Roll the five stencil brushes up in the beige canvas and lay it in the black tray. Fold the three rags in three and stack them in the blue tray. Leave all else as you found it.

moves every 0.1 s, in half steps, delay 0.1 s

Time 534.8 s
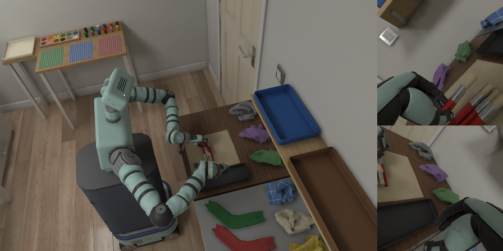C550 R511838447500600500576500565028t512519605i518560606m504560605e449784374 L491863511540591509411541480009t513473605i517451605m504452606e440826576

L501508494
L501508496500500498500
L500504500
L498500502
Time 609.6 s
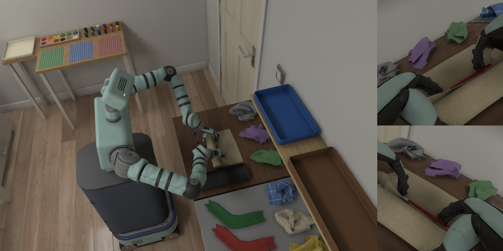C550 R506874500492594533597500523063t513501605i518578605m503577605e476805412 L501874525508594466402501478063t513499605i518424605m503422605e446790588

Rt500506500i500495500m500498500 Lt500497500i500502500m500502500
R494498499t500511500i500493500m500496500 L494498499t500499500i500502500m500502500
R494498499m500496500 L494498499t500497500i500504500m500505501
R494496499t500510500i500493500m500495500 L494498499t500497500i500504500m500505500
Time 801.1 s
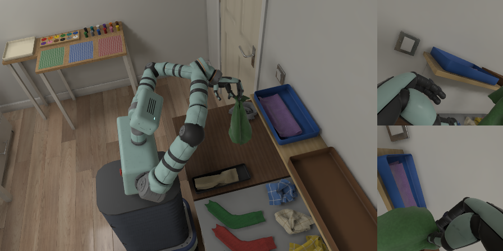C550 R532736477534579449594473521000t514532605i518543606m504539605e483724423 L521781524521531407403501478034t512484604i518438605m504437605e424784590

R497492495487478508500 L497502495494500499500
R497492493482474510500 L497502495494500499500
R495492493482474510500 L497504495494500499500
R495492495482474510500 L497504493494500497500
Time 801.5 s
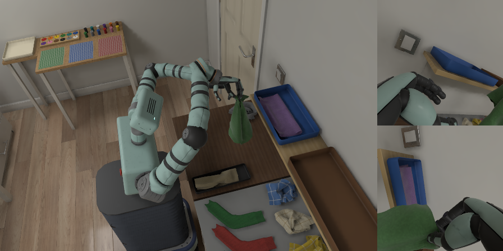C550 R532735477537576447591482538000t514531605i518543606m504539605e486725421 L521782524521527406403500478034t512484604i518438605m504437605e423786590

R495492495482474510500 L497504493494500497500
R495492495482474510500 L497504493494500499500
R495492495484474510500 L497504493494500499500
R495492495484474510500 L495504493494500499500
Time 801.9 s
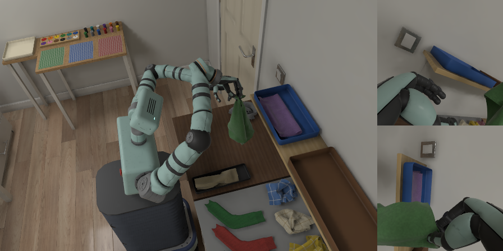C550 R531733477543571445582495557000t514532605i518543606m504539605e489727418 L520783523522523405403500478034t512484604i518438605m504437605e423788590

R497492493482474510500 L495504493494500497500
R495490493482476510500e516516502 L497504493494500497500
R495492495482476510500 L497504493492500499500
R495492495482474510500 L497504493492500499500
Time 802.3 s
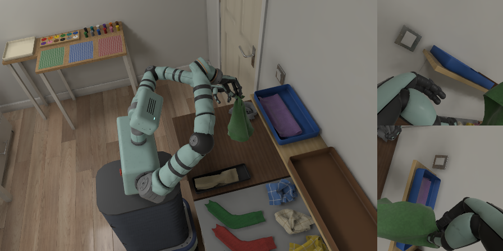C550 R531732476548568445569510572000t514532605i518543606m504539605e492729417 L520785522522518404403501478034t512484604i518438605m504437605e422790590

R495492493482474510500 L497506492494500499500
R495490493483472506500 L497504492494500497500
R495492493483470504500 L497506492494500497500
R493492493483470504500 L497506492492500499500
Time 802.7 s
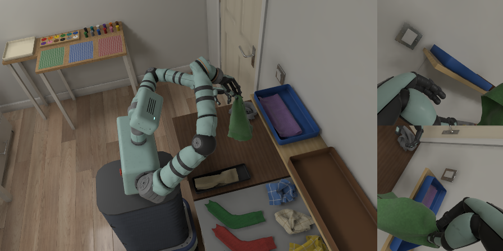C550 R531730476556563447551524582000t514532605i518543606m504539605e494731417 L520786521522512403403501478034t512484604i518438605m504437605e422794590

R493492495483470504500 L495506491492500499500
R495492495484470502500 L495506491492500499500
R495492493484470502500 L497506492492500497500
R493490493483470504500 L497506490494500497500
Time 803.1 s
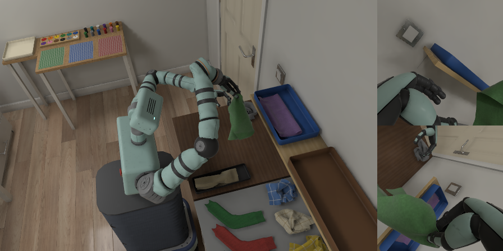C550 R530729475567558453531536588000t514532605i518543606m504539605e496733415 L519788520522506403403500478034t512484604i518438605m504437605e422798590

R493490493483470504500 L497506490494500499500
R495492491482470501500 L497506490492500499500
R495492491482470501500 L497506490492500497500
R493492493483468504500 L497506490492500497500
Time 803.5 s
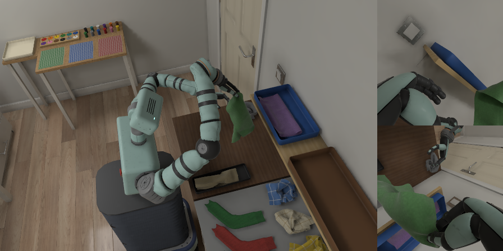C550 R530728475576554462509548587000t514532605i518543606m504539605e497735414 L519790518523500403403501477034t512484604i518438605m504437605e423802589

R495492493483468504500 L497506490492500499500
R495492491484470502500 L497506490492500499500
R495492493484470502500 L496506489494500499500
R495494493484472500500 L496504487494500499500
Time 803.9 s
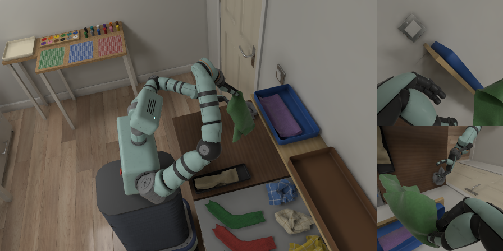C550 R529726474583551477485560578000t514532605i518542606m504539605e498736414 L519792516523494403403500477034t512484604i518438605m504437605e423808588

R495494493484472496500e503502494 L498502488492502497500
R495494491485472494500 L500504488492502497500
R495494491484472496500e499498490 L497504490494500499500
R495494491484472496500e500500488 L498502488494498499500
